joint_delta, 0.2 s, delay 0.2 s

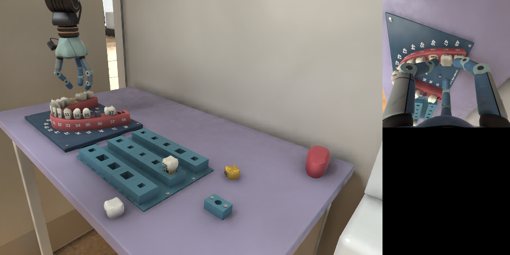R joints -36 34 73 -8 61 52, 476 351 102, 5 2 -100, 97 -22 5, 43, tips 0 -25 146, 21 12 147, -34 20 147. Torso joints 198. Base. Camera 94 -510 335, 68 62 -40, 68 -73 4

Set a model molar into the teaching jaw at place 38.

R561415623514461318501t500500500i500500500m500500500 B500500500
